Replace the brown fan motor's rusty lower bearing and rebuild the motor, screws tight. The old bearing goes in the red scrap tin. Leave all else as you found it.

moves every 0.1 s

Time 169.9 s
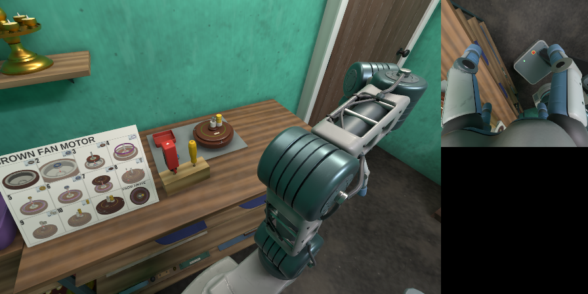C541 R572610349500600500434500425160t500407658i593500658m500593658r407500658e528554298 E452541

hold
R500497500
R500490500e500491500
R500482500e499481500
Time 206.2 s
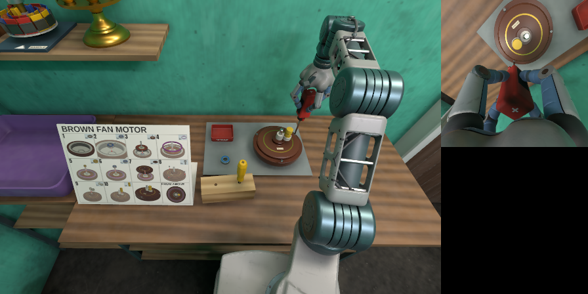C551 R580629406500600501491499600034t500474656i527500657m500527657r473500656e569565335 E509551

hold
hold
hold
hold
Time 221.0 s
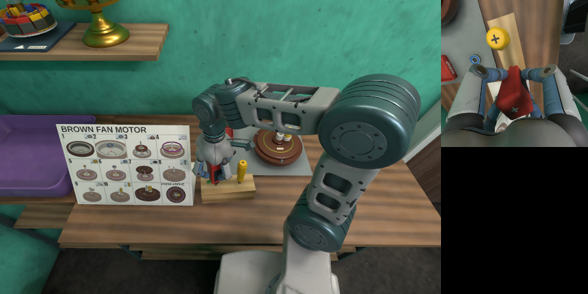C551 R495642342500600500419500442048t500466657i534500657m500534657r467500657e548550300 E509551

R500500500t500493500i507500500m500507500
hold
hold
hold
hold
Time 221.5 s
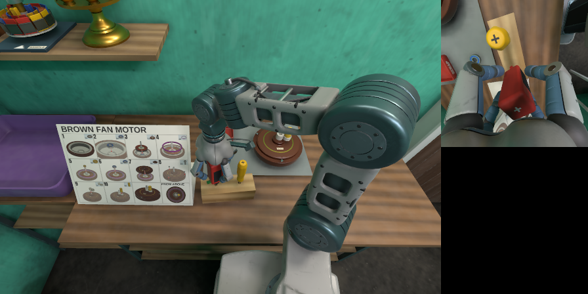C551 R495642342500600500419500442062t500459657i540500658m500541658r459500657e548550301 E509551

R500495500t500488501i513500500m500512500r488500501
R500488500t500476501i525500500m500524500r476500501
R500476500t500466500i535500500m500535500r465500500
R500466500t500462500i539500500m500539500r461500500
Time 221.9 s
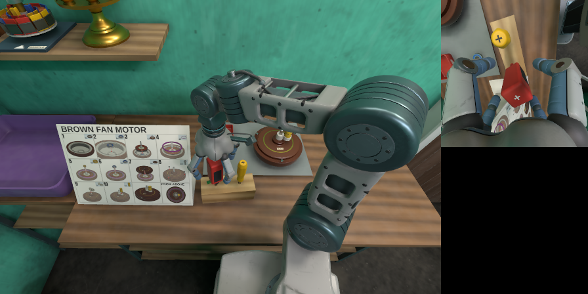C551 R495637342500600500419500442103t500438658i561500658m500560658r440500658e549549299 E509551

R500458500t500469499i533500499m500533499r467500499
R499454499500501500500
R497460494499506500500m500510499r490500499
R496470488499513500500
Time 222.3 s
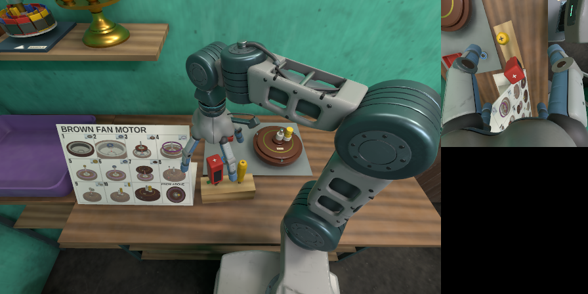C551 R495618341499600500415500447160t500407657i593500657m500593657r407500658e552549296 E509551

R493480483500521500500
R492487479500527499500
R492493479499530499500
R493497482499530500500
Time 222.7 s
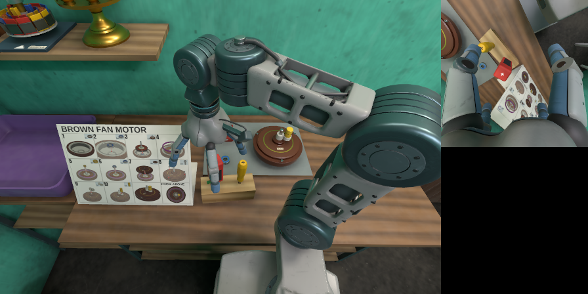C551 R491613332500600500401500484160t500407657i594500657m500593657r406500658e552549294 E509551

R494502484500523500500
R495505485500515500500
R496509490499507500500
R498510495
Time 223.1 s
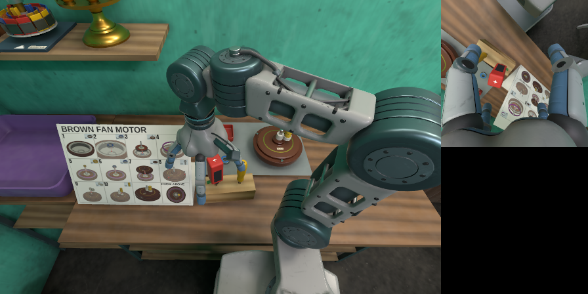C551 R489615327500600500400500504160t500407657i594500657m500593658r407500658e553549293 E509551

R500507498500500500500
hold
R500500500
hold
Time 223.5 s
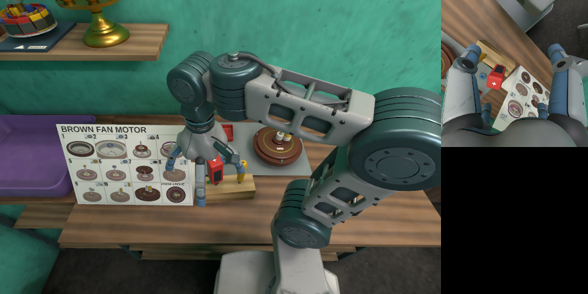C551 R489616327500600500400500504160t500407657i594500657m500593658r407500658e553549293 E509551

hold
hold
R496501496500502500500
R490503490500505500500
R480506480500510500500
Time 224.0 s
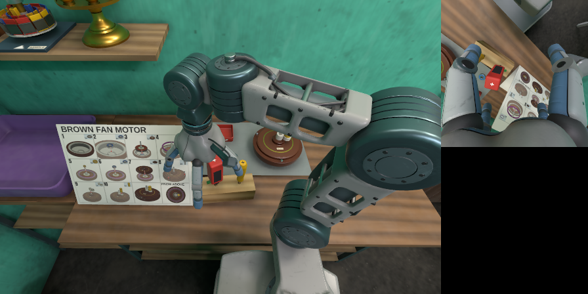C551 R487617325500600500400500507160t500407657i594500657m500593658r407500658e552549293 E509551

R474510473500513500500
R477524474500511500500
R483540482500508501500
R492550491
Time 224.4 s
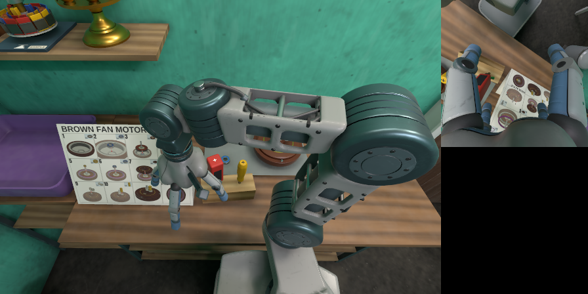C551 R478627315500600501403500523160t500407657i594500657m500593658r407500658e546549294 E509551

R498553497499501501500
R500552500
R501548501
R503539501500500500500
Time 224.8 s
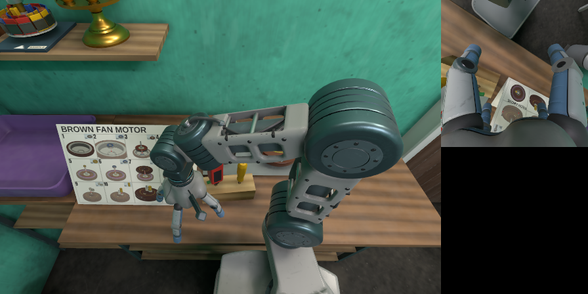C551 R477649314500600500403500524160t500407657i594500657m500593658r407500658e538549297 E509551

R504528502
R508515504
R511505505
R511500505
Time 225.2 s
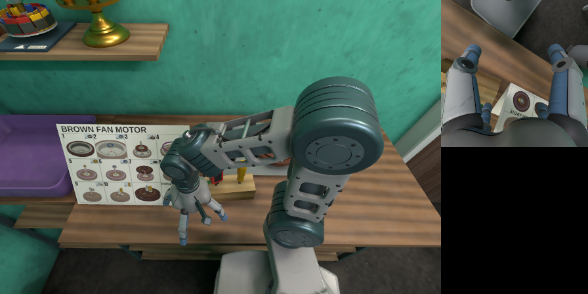C551 R480657315500600500403500525160t500407657i594500657m500593658r407500658e536549298 E509551

R510500504
hold
R503500501
hold
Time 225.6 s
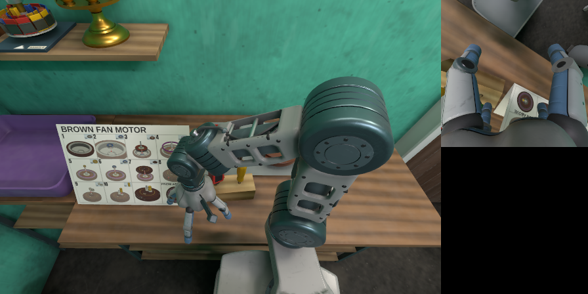C551 R483657316500600500403500524160t500407657i594500657m500593658r407500658e538549297 E509551

hold
hold
R495499498t500506500i493500500m500494500r505500500
R491495496t500512500i487500500m500488500r511500500
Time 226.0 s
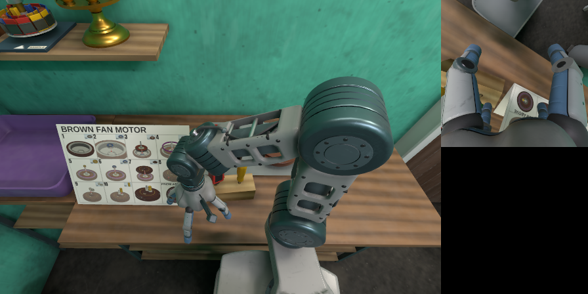C551 R482657316500600500403500525160t500407657i594500657m500593658r407500658e537549298 E509551

R492481496t500512500i488500500r511500500
R497466498t500511500i488500500m500489500r510500500
R500454500t500511500i488500500m500489500r510500500
R501449501t500511500i488500500m500489500r510500500
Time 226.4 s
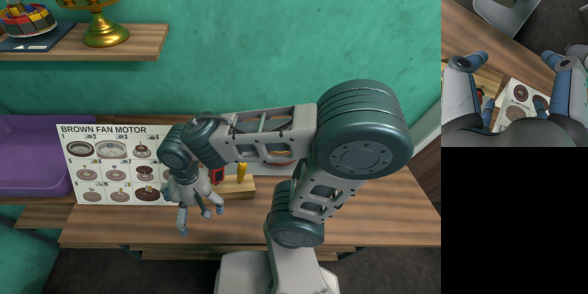C551 R480644315500600500403500525136t500423658i577500658m500578658r421500658e543549295 E509551

R502447502t500511500i489500500m500489500r510500500
R506448505t500511500i489500500m500489500r510500500
R515455515500503500500t500511500i488500500m500489500r510500500
R526465525500506500500t500511500i488500500m500489500r510500500
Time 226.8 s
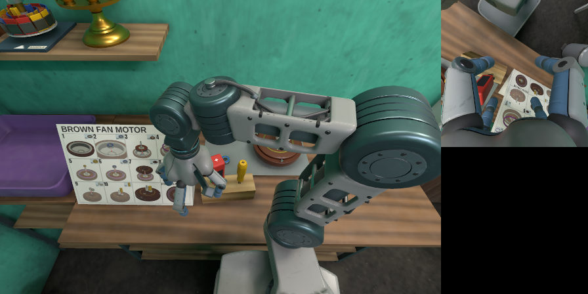C551 R483622318499600500403499526109t500437658i564500658m500565658r433500658e551550293 E509551

R534478533500506499500t500512500i488500500m500489500r510500500
R538489536500506499500t500512500i488500500m500489500r510500500
R539498537500507499500t500512500i488500500m500489500r511500500
R539504538500509500500t500512500i488500500m500488500r511500500
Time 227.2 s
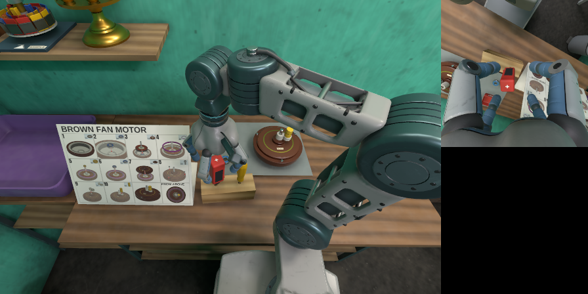C551 R498616333500600500406500535083t500451658i550500658m500553658r444500658e557550290 E509551

R538509538500510500500t500513500i488500500m500488500r512500500
R538512537501509499500t500506500i489500500m500487500r513500500
R538514536501508499500t500505499i494500499m500494499r513500499
R538514536501507500500i496500499m500494499r507500499
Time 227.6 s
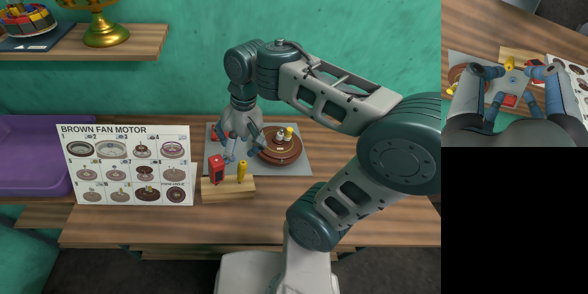C551 R514621349500600500412500547059t500462658i538500658m500540658r458500658e558549292 E509551

R537514537501507500500m500498499r502500499
R537514537501507500500t500508497i488500496m500487496r512500496
R537514537500508499500t500500501i499500500m500498500r503500500
R538514537501508499500t500510497i484500495m500483495r518500494
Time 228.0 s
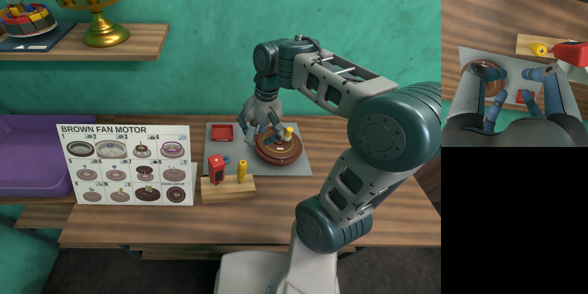C551 R530627364500600499417500556045t500468656i531500655m500532656r467500656e558549299 E509551

R538514537501507500500t500496502i505500502m500504502r497500502
R537514537501507500500t500497501
R537514537501507499500
R536514536501507499500
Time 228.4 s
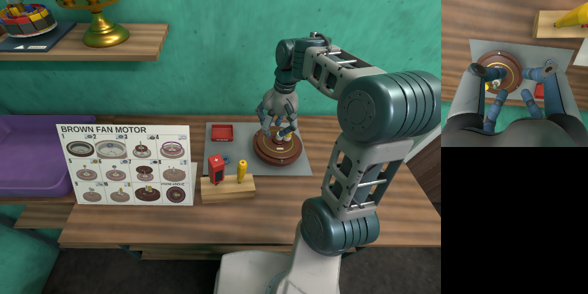C551 R547633380500600499424500565051t500465657i534500657m500534657r466500657e560552311 E509551

R532512532501507500500
R527511527501507500500
R519512520501505499500
R513513514
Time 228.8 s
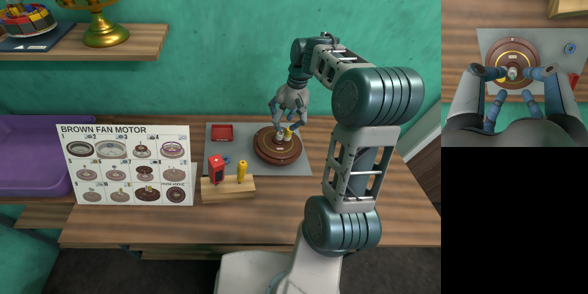C551 R558638392500600499430500571052t500464657i536500657m500536657r464500658e562557322 E509551

R507512507
R503510502
R499505500
hold
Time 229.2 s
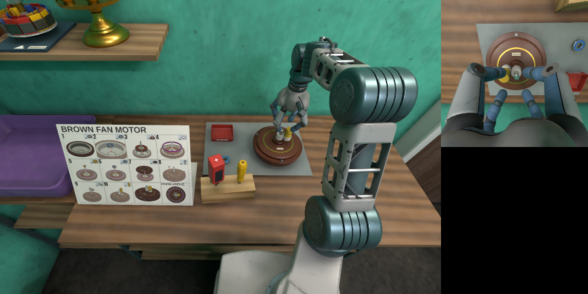C551 R560642394500600500430500572052t500464657i536500657m500536657r464500658e563558324 E509551

hold
R500500500
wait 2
R499504500500499500500
R497510500
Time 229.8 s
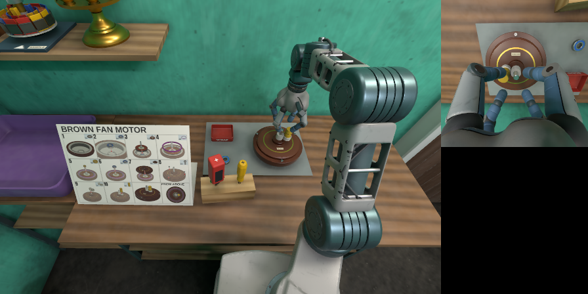C551 R560643394500600500430500571052t500464657i536500657m500536657r464500658e563558324 E509551

R497516500500499500500
R498520500
R500518500
R500513500
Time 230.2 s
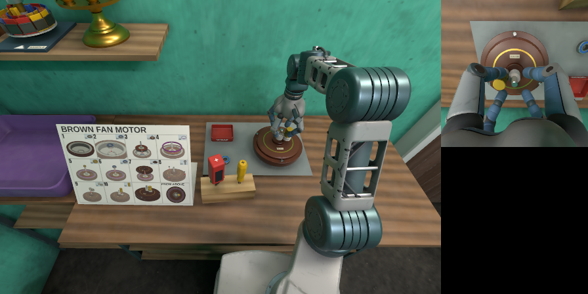C551 R559650394500600500429500571052t500464657i536500657m500536657r464500658e562559326 E509551

R500507499e504503501
hold
hold
hold
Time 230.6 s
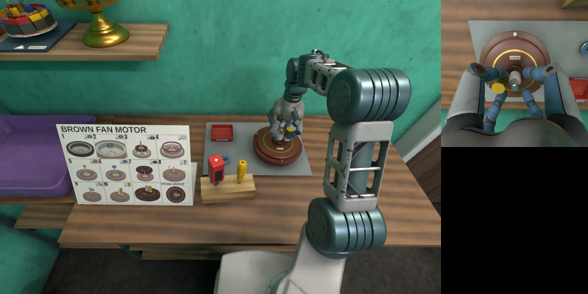C551 R559652393500600500429500571052t500464657i536500657m500536657r464500658e563560327 E509551

Rt500506500i495500500m500494500r507500500
Rt500512500i489500500m500488500r513500500
Rt500512500i489500500m500488500r513500500
Rt500512500i488500500m500488500r513500500
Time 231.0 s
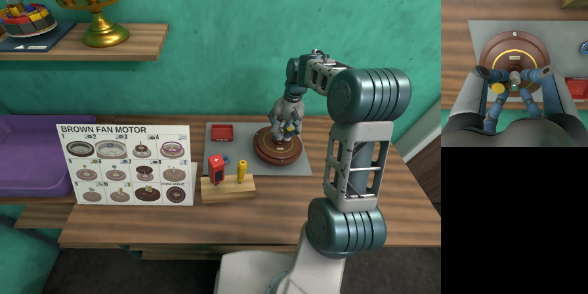C551 R559652393500600500429500571034t500474658i528500657m500527658r474500658e563560327 E509551

Rt500512500i488500500m500488500r513500500
Rt500511500i488500500m500488500r511500500
Rt500506500i493500500m500494500r506500499
Rt500504500i495500500m500495500r504500499
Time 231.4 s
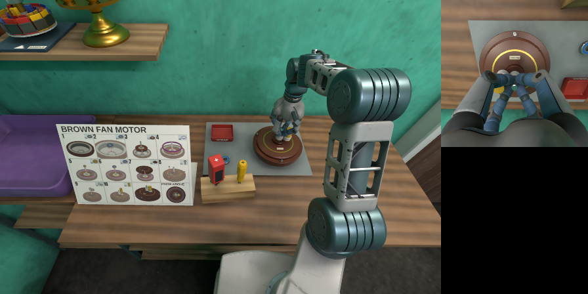C551 R559652393500600500429500571012t500485658i516500658m500516658r485500658e563560326 E509551

Rt500508495i490500494m500488493r513500493
Rt500522486i470500479m500468478r533500478
Rt500530478i459500466m500457464r543500464
R500499500t500527481i463500470m500461468r540500468
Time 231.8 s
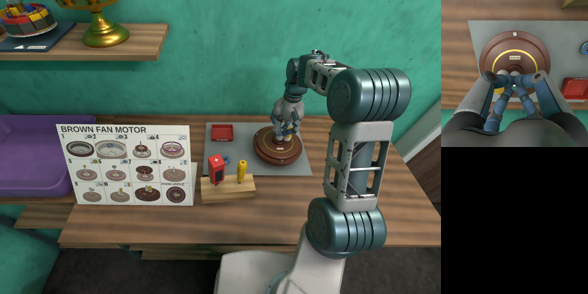C551 R559652393500600500429500571006t500488656i513500656m500514657r488500657e563560326 E509551

Rt500527480i461500468m500459466r541500465
Rt500528479i460500466m500458463r542500463
Rt500529478i459500464m500457461r543500461
Rt500530477i457500462m500455459r545500459
Rt500531476i456500460m500454457r546500457
R500498500i456500458m500454456r546500456
R499497500i456500459
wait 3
R500494500
R500491500
R500488500
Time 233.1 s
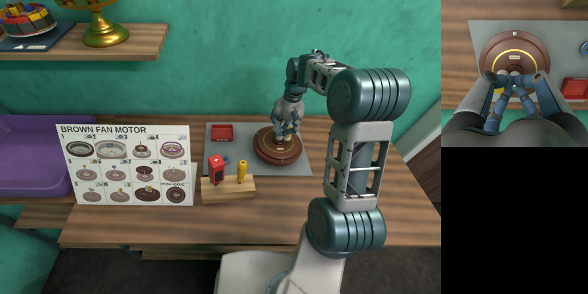C551 R559652393500600500429501571006t500488656i513500656m500513657r488500657e563560326 E509551

R500484499
R500481499
R500478499
R500465500
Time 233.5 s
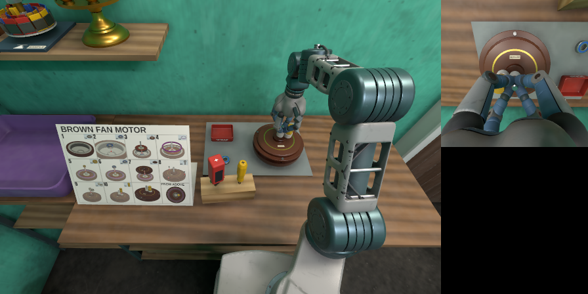C551 R559647393500600500429500571006t500488656i513500656m500513657r488500657e563559324 E509551

R500459499
R499464499
R500476499
R500485499
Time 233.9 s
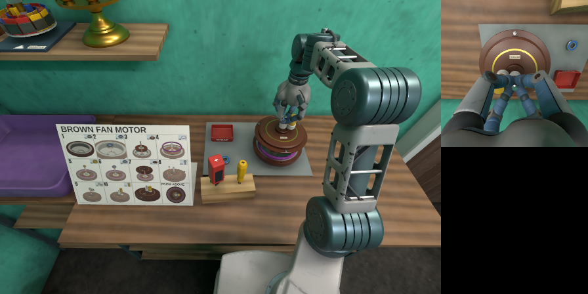C551 R559635393500600500429500571006t500488656i513500656m500513657r488500657e563557322 E509551

hold
hold
hold
R501494493
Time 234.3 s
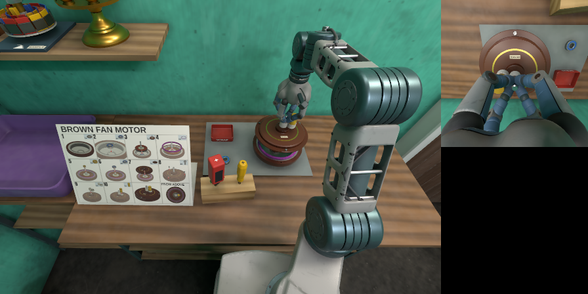C551 R559634393500600500429500571006t500488656i513500656m500513657r488500657e563557322 E509551

R503494484
R506494470
R509493458
R510493452
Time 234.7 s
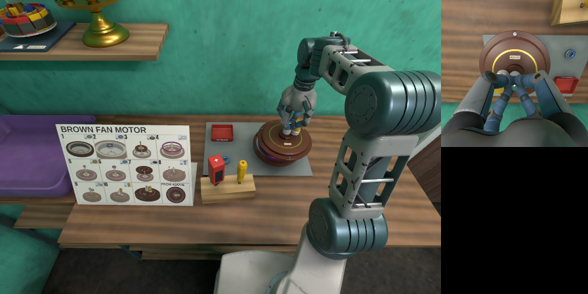C551 R562634382501600500429500571006t500488656i513500656m500513657r488500657e565553311 E509551

R510494449
R509494449
R509494449
R510494449
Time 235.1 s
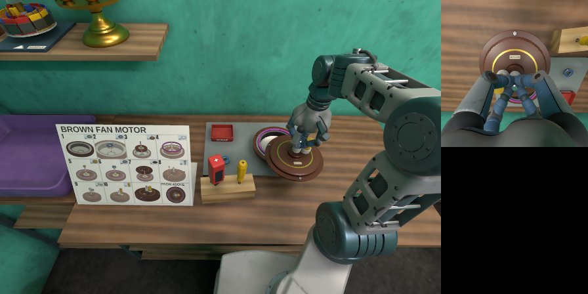C551 R566635361501600501429500571006t500488656i513500656m500513657r488500657e570549291 E509551

R510494450
R510495451
R509498454
R507506462
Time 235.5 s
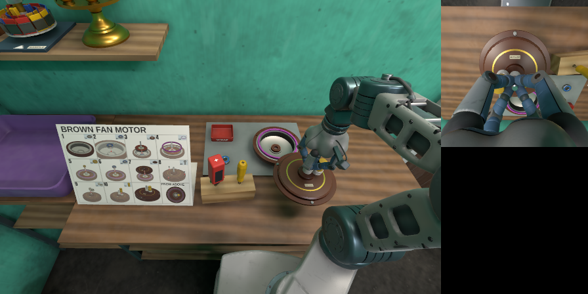C551 R570635341501600501429500571006t500488656i513500656m500513657r488500657e574551270 E509551

R505513473e509504480
R503520484e510500495
R502522492e510496505
R501519496e508496510
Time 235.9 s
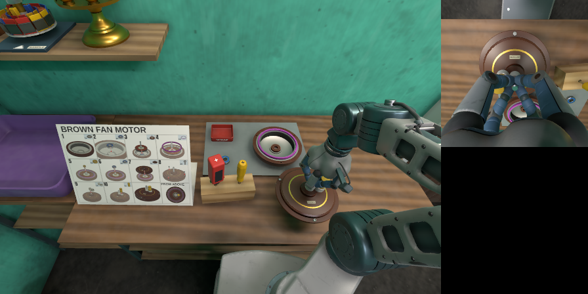C551 R572646332501600500429500571006t500488656i513500656m500513657r488500657e577551267 E509551

R500512498e507498509
R499503499
hold
hold
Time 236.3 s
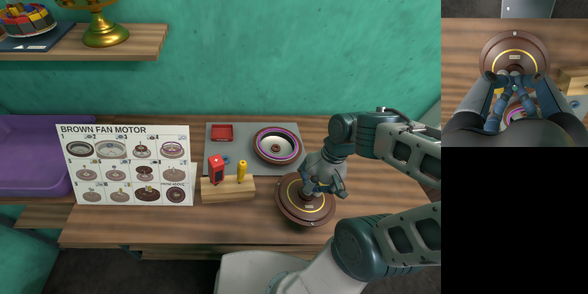C551 R572651332500600500429500571006t500488656i513500656m500513657r488500657e579550269 E509551

hold
R500495500
R500496500
R500498499
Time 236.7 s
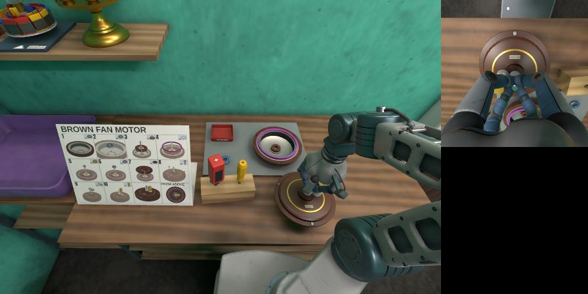C551 R572651332500600500429500571006t500488656i513500656m500513657r488500657e579550270 E509551

R500501499
R500502500
R500503500e504499506
R499503500e505499506
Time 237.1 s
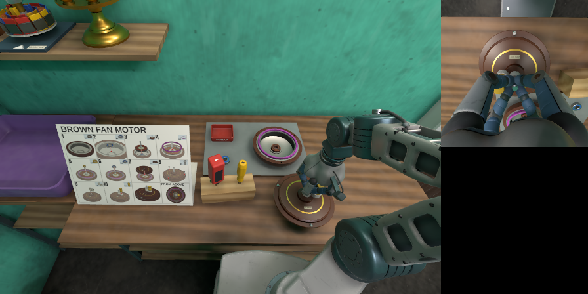C551 R572654332500600500429500571006t500488656i513500656m500513657r488500657e580549272 E509551

R500502499e503500504
R500501499e502501503
R500500499
R500497499
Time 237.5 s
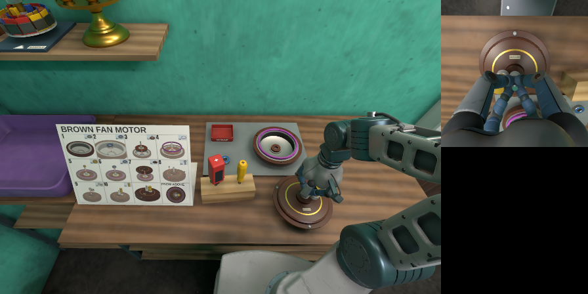C551 R572657332500600500429500571006t500488656i513500656m500513657r488500657e580549274 E509551

hold
hold
R500502499t500519488i472500480m500470479r530500479
Rt500502499i497500499m500497499r503500499
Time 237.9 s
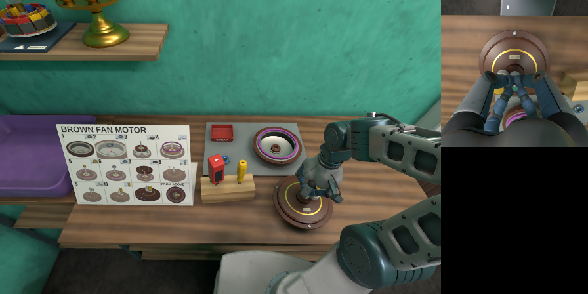C551 R572657332500600500429500571006t500488656i513500656m500514657r488500657e580549274 E509551

Rt500498500i502500500m500502500r498500500
Rt500496500i504500500m500504500r496500500
Rt500491500i509500500m500509500r490500500
Rt500485500i515500500m500514499r484500499
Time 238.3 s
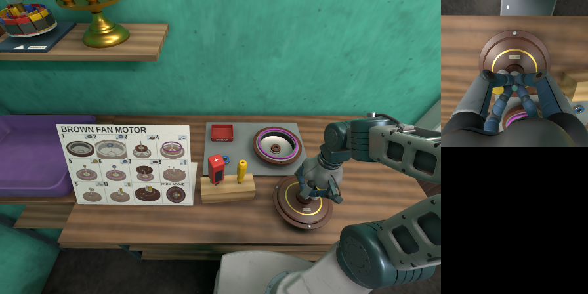C551 R572657332500600500429500571016t500483656i518500657m500518657r483500657e580549275 E509551

R500500500t500486501i511500501m500511500r488500500
Rt500493501m500506500r493500500
Ri501500500
Rt500501500
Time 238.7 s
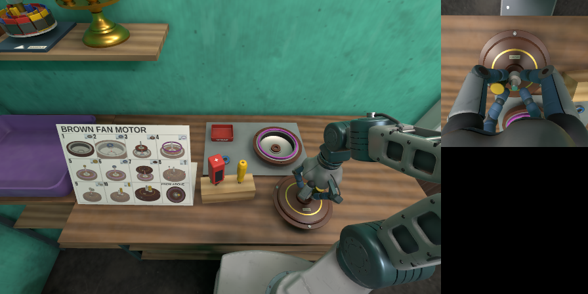C551 R572657332500600500429500571037t500472657i528500657m500528657r472500657e580549275 E509551

Rt500501500
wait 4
R500501500
hold
hold
hold
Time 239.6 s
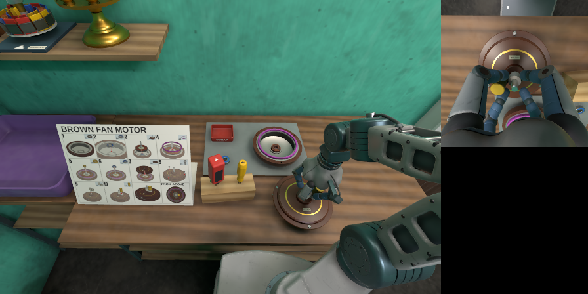C551 R572657332500600500429500571037t500472657i528500657m500528657r472500657e580549275 E509551

R500494500
R500486500e506500491
R500473502e508500486
R499466507
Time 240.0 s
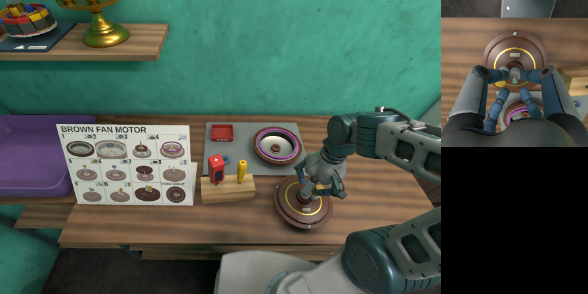C551 R572649333500600500429500571037t500472657i528500657m500528657r472500657e582549272 E509551

R495478525
R491496543
R489507553
R489509554
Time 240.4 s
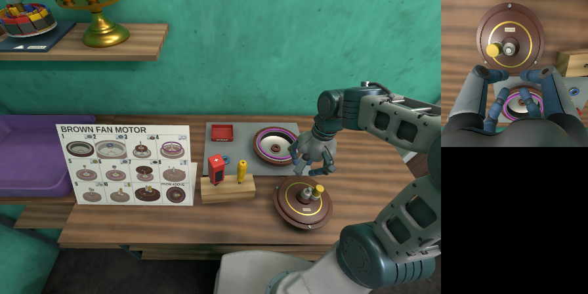C551 R568647350500600499429501571037t500472657i528500657m500528657r472500657e579550284 E509551

R489510553
R489511553
R490511553
R490511552
